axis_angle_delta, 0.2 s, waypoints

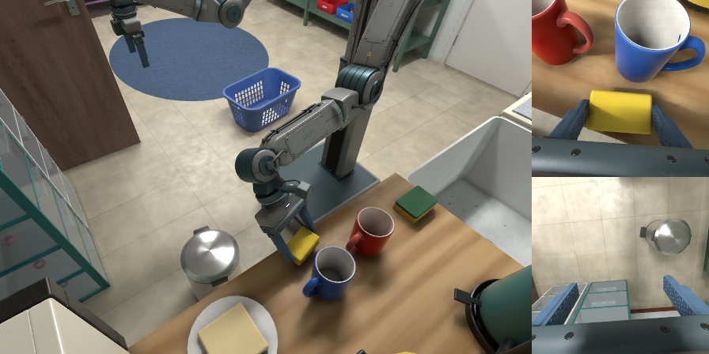R 725 -239 1084, 0 0 -100, 0 100 0, 110. L 673 523 942, -16 56 -81, 96 27 -1, 79. Camera 939 760 1548, -39 -54 -74, -81 58 0

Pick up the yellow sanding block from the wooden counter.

right position: 0.0 0.0 0.0; rotation: 0.51 -0.86 0.02 0.1
left position: 0.5 -1.7 2.9; rotation: 0.73 -0.51 0.46 0.1; gripper: 6.9
